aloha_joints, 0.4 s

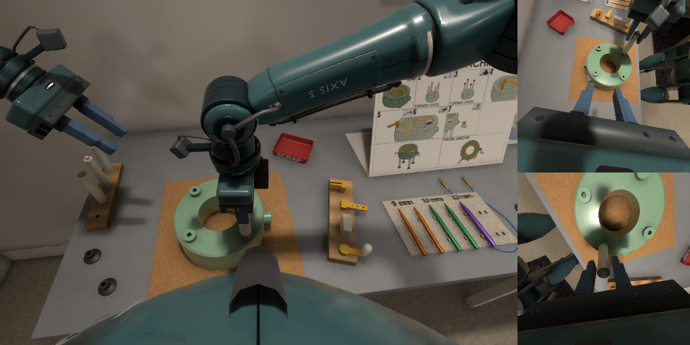R joints 107 7 -110 105 -78 71 5, 354 27 171, 0 -3 -100, 100 -3 0, 29. L joints 55 63 -40 101 -68 89 124, 438 251 264, -2 -64 -77, -100 1 1, 35. Torso joints 410. Base. Head 0 49. Camera 107 0 552, 66 0 -75, 0 -100 0
[0.951, 1.106, -0.695, 1.754, -1.180, 1.557, 2.165, 0.32, 1.860, 0.122, -1.924, 1.838, -1.363, 1.233, 0.083, 0.26, 0.410, 0.000, 0.000, 0.000, -0.001, 0.854]

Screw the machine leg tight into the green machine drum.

[0.952, 1.106, -0.695, 1.754, -1.180, 1.557, 2.165, 0.32, 1.860, 0.123, -1.925, 1.839, -1.363, 1.232, 0.083, 0.10, 0.410, 0.000, 0.000, 0.000, -0.001, 0.853]
